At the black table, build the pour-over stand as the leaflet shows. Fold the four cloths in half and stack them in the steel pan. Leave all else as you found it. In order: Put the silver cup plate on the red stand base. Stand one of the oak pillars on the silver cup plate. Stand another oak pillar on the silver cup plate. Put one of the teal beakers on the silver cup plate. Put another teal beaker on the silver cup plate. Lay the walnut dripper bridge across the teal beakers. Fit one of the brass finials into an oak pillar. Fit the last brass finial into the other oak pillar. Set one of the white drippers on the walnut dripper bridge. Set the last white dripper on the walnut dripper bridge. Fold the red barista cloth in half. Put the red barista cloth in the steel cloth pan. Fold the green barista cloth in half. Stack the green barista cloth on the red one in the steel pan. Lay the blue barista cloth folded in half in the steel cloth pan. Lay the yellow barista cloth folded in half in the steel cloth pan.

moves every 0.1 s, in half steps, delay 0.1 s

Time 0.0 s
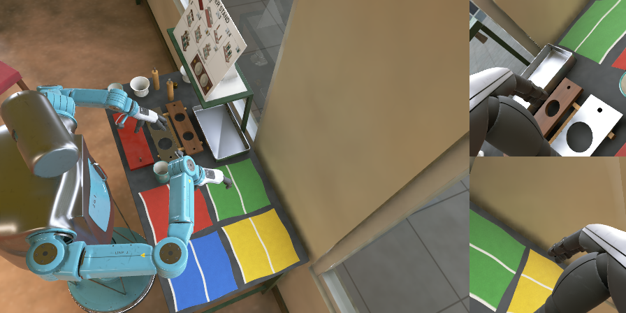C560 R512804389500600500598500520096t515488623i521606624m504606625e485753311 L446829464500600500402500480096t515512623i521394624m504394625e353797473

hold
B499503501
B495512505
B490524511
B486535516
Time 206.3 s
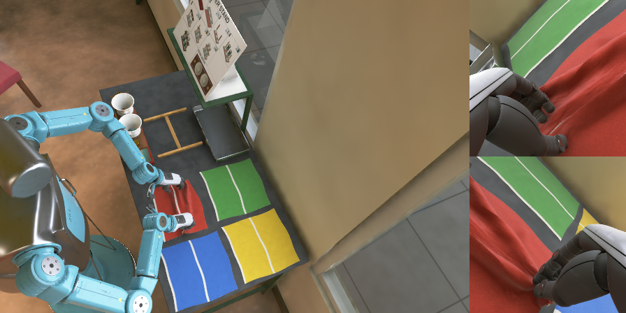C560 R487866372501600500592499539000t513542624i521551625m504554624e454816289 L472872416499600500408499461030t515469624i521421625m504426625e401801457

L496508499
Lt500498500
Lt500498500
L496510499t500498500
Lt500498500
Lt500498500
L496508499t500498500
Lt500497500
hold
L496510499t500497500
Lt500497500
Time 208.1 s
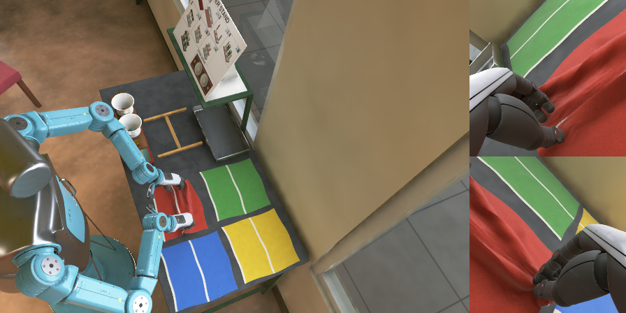C560 R487866372501600500592499539000t513542624i521551625m504554624e454816289 L472872415498600499408498461023t515461626i521421625m504425625e401801457

Lt501491496i500505499m500503499
Lt501489495i500506499m500504499
Lt501492497
hold
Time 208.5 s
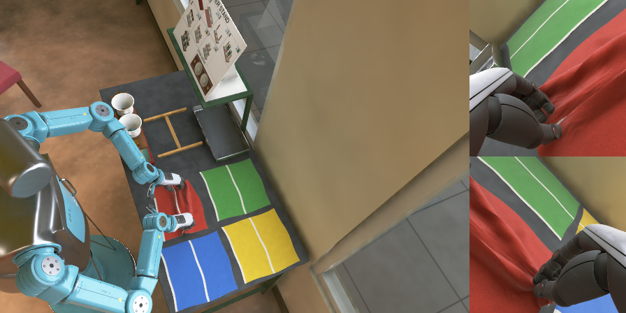C560 R487866372501600500592499539000t513542624i521551625m504554624e454816289 L472872416499600499408498461014t516454623i521423625m504426625e401801457

hold
Li500504500
L496508499
hold
Lm500502500
Lt500499500
L493506498
L493490498501500502500t500505501i500506500m500503500
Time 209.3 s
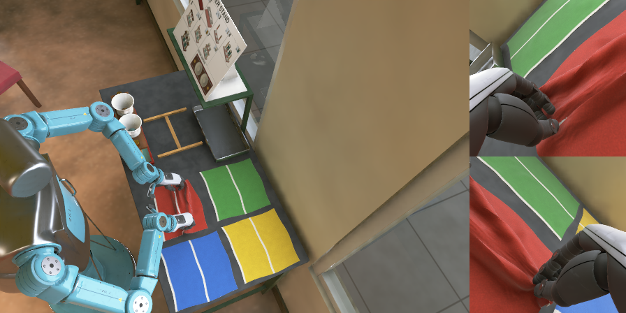C560 R487866372501600500592499539000t513542624i521551625m504554624e454816289 L472872416499600499408499461007t516449621i521424625m504429624e400802457

L496476499500500500500t499514502i500509500m500505500
L500476500t499520503i500509501m500507501
Lt499516502i500506500
Li500504500
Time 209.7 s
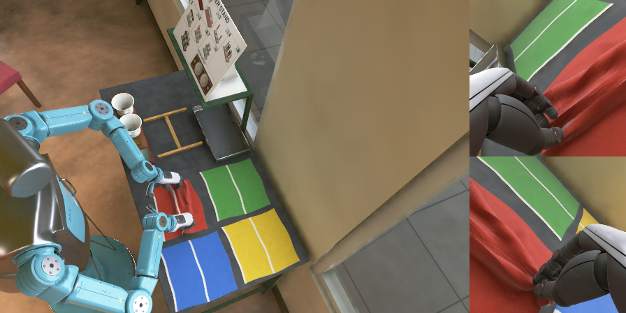C560 R487866372501600500592499539000t513542624i521551625m504554624e454816289 L471869415499600499408499461015t515464624i521434626m504434625e400800458

Lt500504500
hold
Lt500504500i500497500m500497500
Lt500509500i500491500m500491500
Lt500514500i500486500m500486500
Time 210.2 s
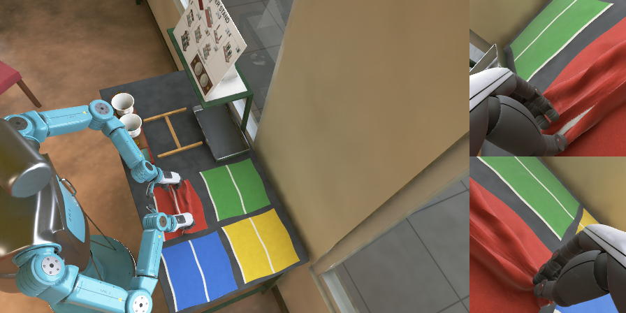C560 R487866372501600500592499539000t513542624i521551625m504554624e455816289 L472869415499600499408499461022t515472624i521435625m504435625e400800458

Lt500517500i500483500m500483500
Lt500518500i500483500m500482500
Lt500519500i500482500m500482500
Lt500516500i500485500m500485500
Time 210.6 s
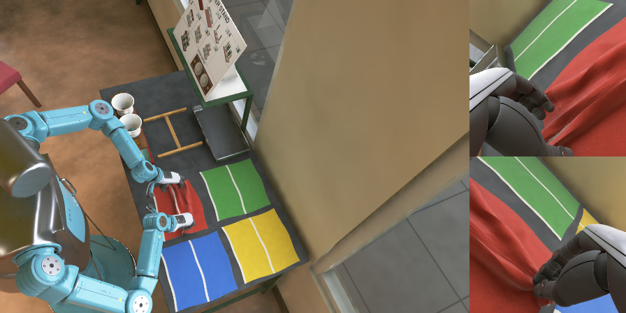C560 R487866372501600500592499539000t513542624i521551625m504554624e454816289 L472869415499600499408499461057t515489624i521417626m504417626e400800458

hold
hold
hold
hold
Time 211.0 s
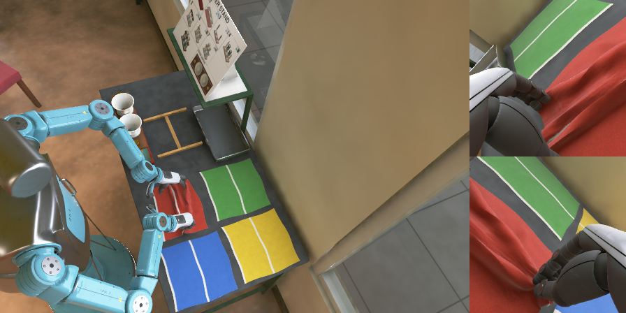C560 R487866372501600500592499539000t513542624i521551625m504554624e454816289 L472869415499600499408499461088t515505624i521402626m504402626e400800458

hold
L495510497501500497500
L490518495503500495500
L491516497
L496506499
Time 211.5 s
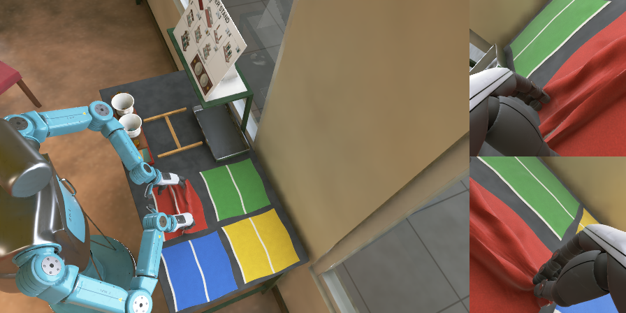C560 R487866372501600500592499539000t513542624i521551625m504554624e454816289 L470871415501600501408501461088t515505624i521402626m504402626e400802457

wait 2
L500502500
L500504500
L500504500
L500506500
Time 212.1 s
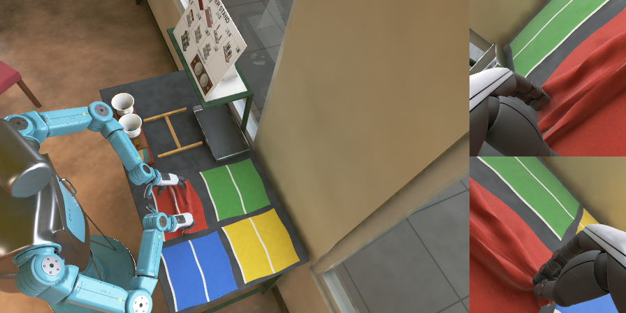C560 R487866372501600500592499539000t513542624i521551625m504554624e454816289 L470872415501600501408501461088t515505624i521402626m504402626e399802457

L500506500
L500508500
hold
L500508500m501499500
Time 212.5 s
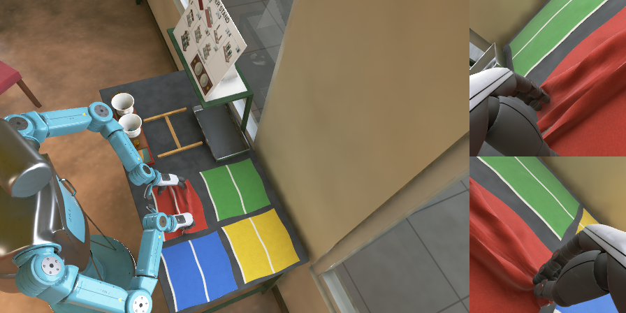C560 R487866372501600500592499539000t513542624i521551625m504554624e454816289 L470872415502600501408502461088t514505624i521402626m503403625e399803457

Lt501499500
hold
Lm501498500
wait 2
Lt502498501
hold
Lt501493500i500505500m501506500
Lt501488500i500510500m500512500
Li500511500m500513500
Lt500494501i500510500m500503501
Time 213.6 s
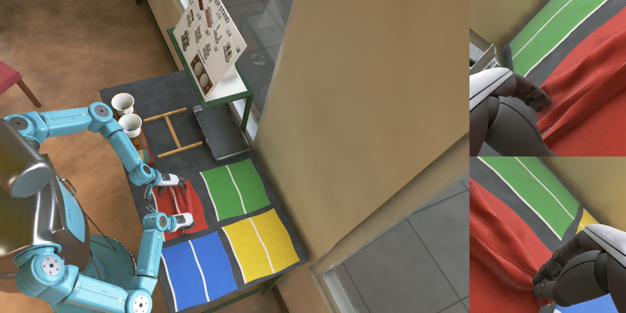C560 R487866372501600500592499539000t513542624i521551625m504554624e454816289 L471872415502600501408502461076t515500624i521411626m504408625e399803457

Lt500501500i500511499m500497500
Li500511499
Li500512500
L498508501i500512500
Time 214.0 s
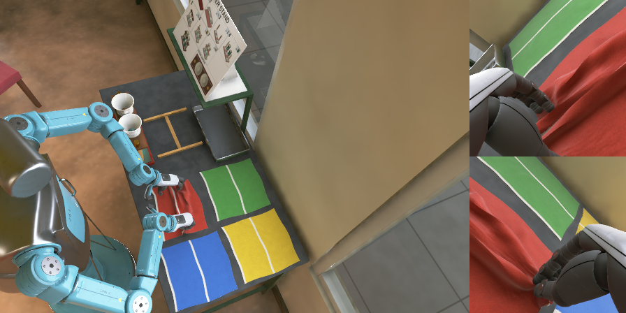C560 R487866372501600500592499539000t513542624i521551625m504554624e454816289 L471872415501600501408501461070t514500624i521422625m504408625e399803457

Lt501491501i500503500m501503501
Lt502474500i499511498m501510500
Lt503459495i499520494m500515498
Lt503456493i499521494m500516498
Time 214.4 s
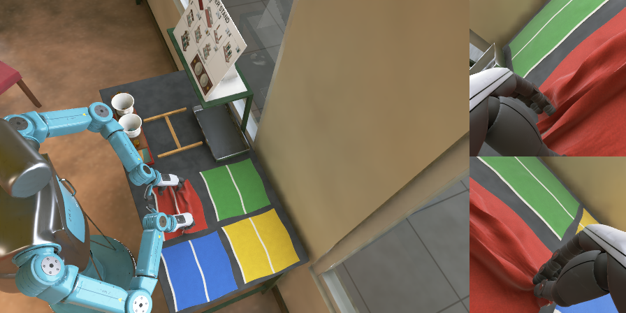C560 R487866372501600500592499539000t513542624i521551625m504554624e455816289 L470872414501600500408501461059t514495625i521432624m504411625e399803457

Lt504460490i500517494m500515498
Lt503474490i500516495m500516498
Lt502483493i500515496m500515498
Lt502482492i499517495m500512498
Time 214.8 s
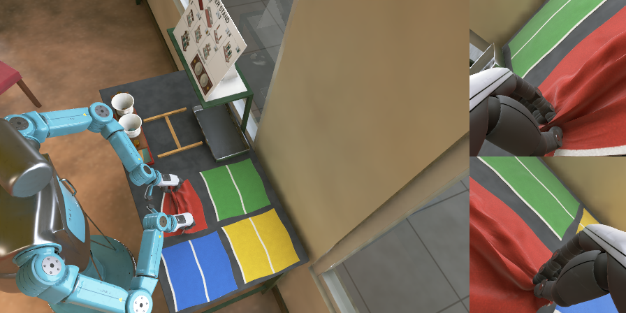C560 R487866372501600500592499539000t513542624i521551625m504554624e455816289 L471873415501600501408501461007t516461620i522447621m504431623e399803457

L498502501t502484493m500508499
Lt503488496i496514496m500505501
Lt505494499i502511497m500501502
Lt505498501i503509499
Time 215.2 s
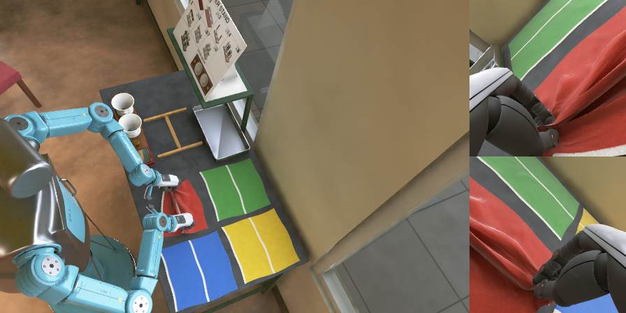C560 R487866372501600500592499539000t513542624i521551625m504554624e454816289 L471872414502600500408502461002t511461621i517448624m504440622e399803457

Lt505495500i503510498m500501501
hold
Lt503495499i500507498
Lt502497500i499505499
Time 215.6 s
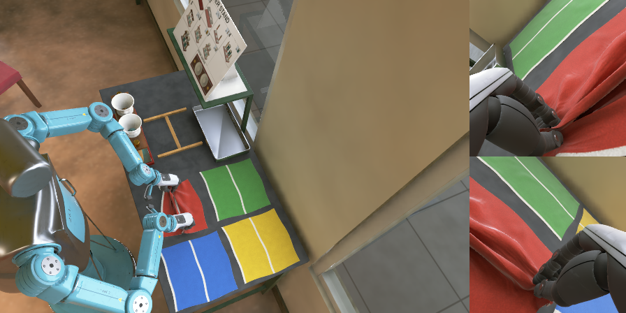C560 R487866372501600500592499539000t513542624i521551625m504554624e455816289 L471872415502600501408502461003t513464623i521452625m504441624e399803457

hold
Lt503488497i499510496m500503500
Lt505478492i498515493m500506499
Lt505476491i498517492m501507498
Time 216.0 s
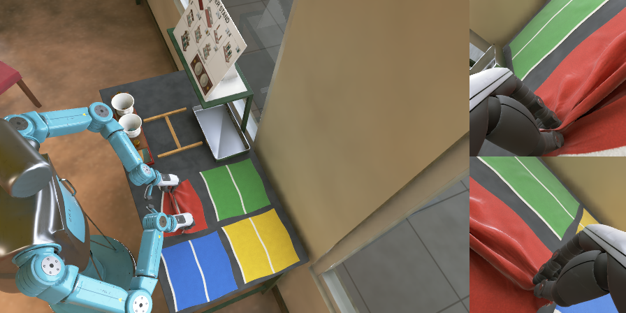C560 R487866372501600500592499539000t513542624i521551625m504554624e454816289 L471872415502600501408502461003t513465624i521453625m504442624e399803457

Lt505476490m501507497
Lt505476490
Lt505475490m500505498
hold
Lm500505498
Lm500506498
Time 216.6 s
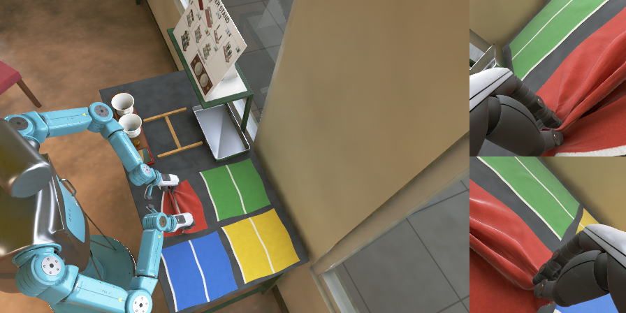C560 R487866372501600500592499539000t513542624i521551625m504554624e454816289 L471872415502600501408502461000t513464623i521453625m504445624e399803457

hold
L496506501
L496502501
L496496501t505475490i497518491
L496490501
L496484499501498502500
L497482499
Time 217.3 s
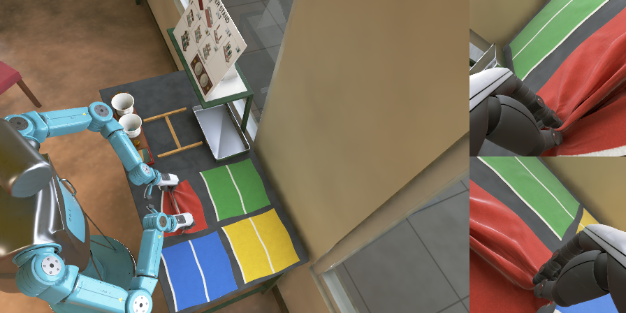C560 R487866372501600500592499539000t513542624i521551625m504554624e455816289 L470871415501600501408501461000t512463623i522453625m504447623e399803457

L500480500m500504498
L498482501
L497484499499500503500
L497490499
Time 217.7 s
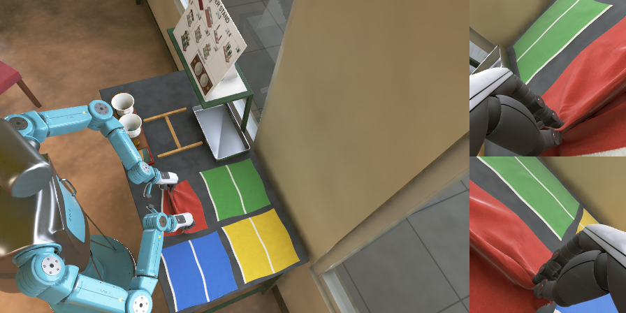C560 R487866372501600500592499539000t513542624i521551625m504554624e455816289 L470867415501600501408501460000t512462623i522453625m504447623e399801458

L500494500t506476490
hold
hold
hold
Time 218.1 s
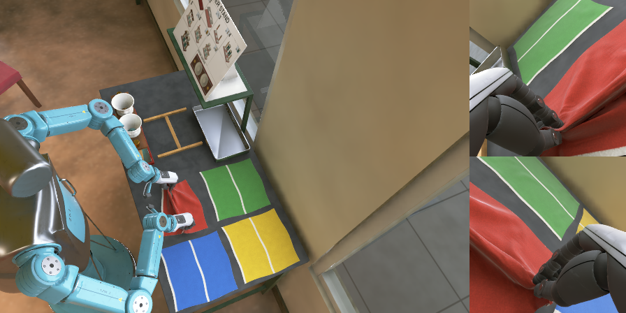C560 R487866372501600500592499539000t513542624i521551625m504554624e455816289 L469866415499600500408500460000t512462623i522453625m504447623e399800459

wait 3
R500494500 L500494500
R500486500501500497500 L500486500501500497500
R502478499 L500478500501500496500
R499474498501500497500 L499474503503500495500
R500472500501500496500 L499472503
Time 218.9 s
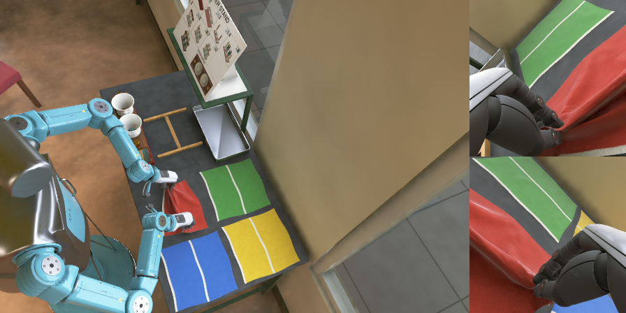C560 R487863372502600501592498539000t513542624i521551625m504554624e455815288 L469863414501600501408501460000t512462623i522453625m504447623e399800459

R500470500503500495500 L501470502503500495500e502482508
R502468499503500495500 L500468500503500495500
R502468499503500495500 L501468502503500495500
R502468499503500495500 L501470502503500495500
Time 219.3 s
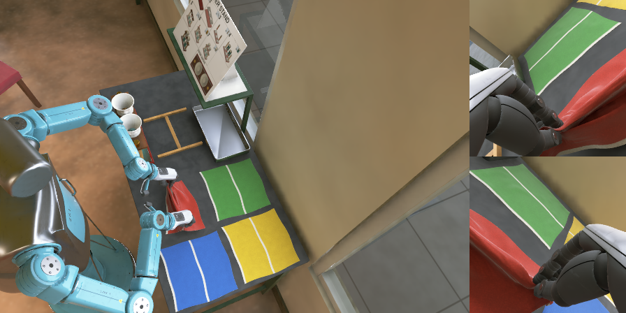C560 R487857372505600502592494539000t513542624i521551625m504554624e456814287 L470857415505600503408505460000t512462623i522453625m504447623e399796461

R502468499503500495500 L503468501502500493500
R504468501502500493500 L503468501504500492500
R504470501503500491500 L503468503503500491500
R504470501503500491500 L503470503505500490500
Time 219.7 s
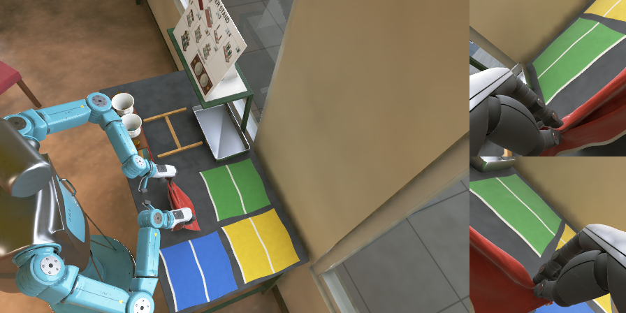C560 R488850372509599504591490539000t513542624i521551625m504554624e457813287 L470850415509599504409510461000t512462623i522453625m504447623e399795462

R504472501505500490500 L505472503505500490500
R507474502505500488500 L505476503505500490500
R507476502505500488500e507492496 L506476504503500491500
R507478502503502491500 L506478504503500491500e502488506
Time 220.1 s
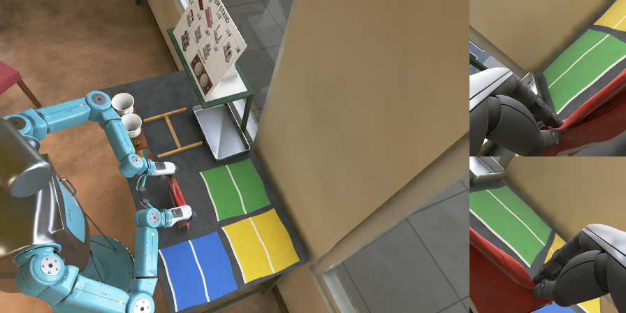C560 R490844372518598508590480539000t513542624i521551625m504554624e458811286 L471844416518598508410519461000t512462623i522453625m504447623e399793463

R506482500504500492500 L505482503503500491500
R504488501503500495500 L503488501
R502492499501500496500 L501492502503500497500
L501494502
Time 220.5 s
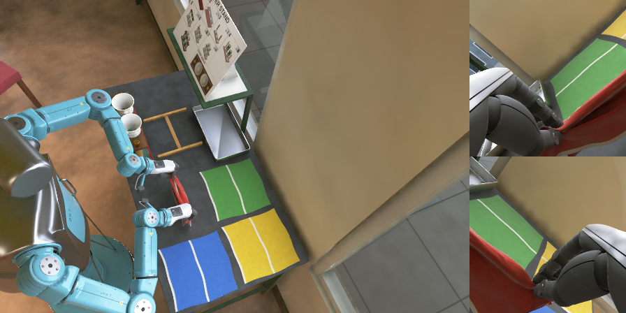C560 R491840373523597510589475538000t513542624i521551625m504554624e458811286 L472841416522597510411524461000t512462623i522453625m504447623e400792464

R502498499
hold
hold
hold
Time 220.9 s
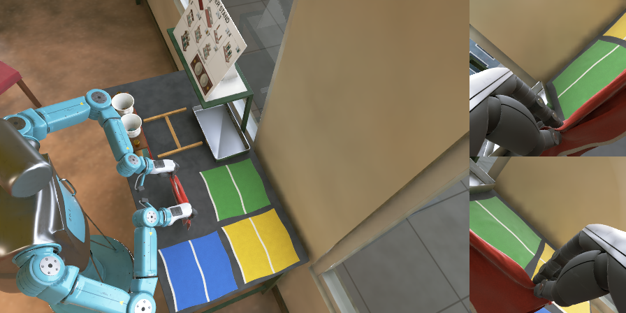C560 R491840373524597510589474538000t513542624i521551625m504554624e458810286 L473840416523597511411526462000t512462623i522453625m504447623e400791464

hold
hold
hold
hold
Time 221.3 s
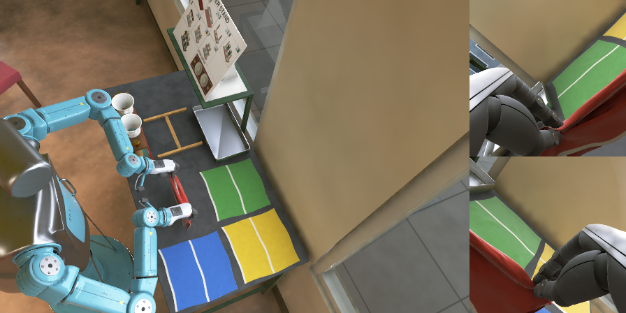C560 R491840373524597510589474538000t513542624i521551625m504554624e458810286 L473840416523597511411526462000t512462623i522453625m504447623e400791464

hold
hold
hold
hold
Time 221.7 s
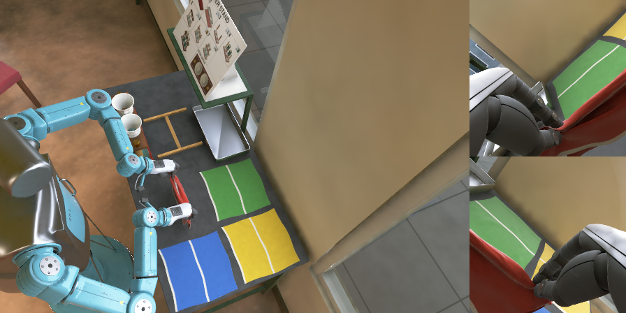C560 R491840373524597510589474538000t513542624i521551625m504554624e458810286 L473840416523597511411526462000t512462623i522453625m504447623e400791464

hold
hold
hold
hold
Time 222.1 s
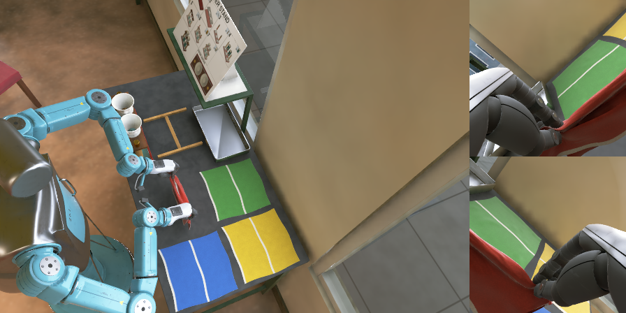C560 R491840373524597510589474538000t513542624i521551625m504554624e458810286 L473840416523597511411526462000t512462623i522453625m504447623e400791464

hold
hold
hold
R500504500 L501504502498500501500
